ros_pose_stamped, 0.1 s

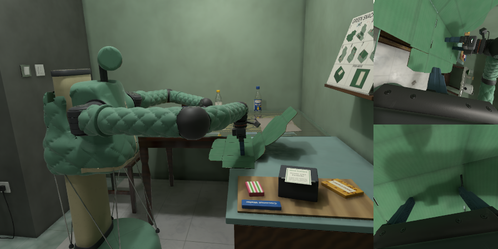R 756 71 15, 6 0 -100, 0 -100 0, 110. L 605 279 80, 39 -73 -57, 0 -61 79, 0. Base. Camera 754 -1243 463, -21 95 -23, 98 20 -6
right_pose: {position: {x: 0.7560, y: 0.0713, z: 0.0153}, orientation: {x: -1.000, y: -0.002, z: -0.030, w: 0.000}}
right_gripper: {position: 0.1097}
left_pose: {position: {x: 0.6054, y: 0.2789, z: 0.0799}, orientation: {x: 0.881, y: 0.089, z: 0.177, w: 0.431}}
left_gripper: {position: 0.0000}
base: {forward: 0.0000, left: 0.0000, turn_left: 0.000}

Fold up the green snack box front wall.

right_pose: {position: {x: 0.7570, y: 0.0711, z: 0.0058}, orientation: {x: -0.999, y: -0.001, z: -0.034, w: 0.001}}
right_gripper: {position: 0.1100}
left_pose: {position: {x: 0.5846, y: 0.2355, z: 0.0614}, orientation: {x: 0.876, y: 0.100, z: 0.202, w: 0.426}}
base: {forward: 0.0001, left: 0.0000, turn_left: 0.000}
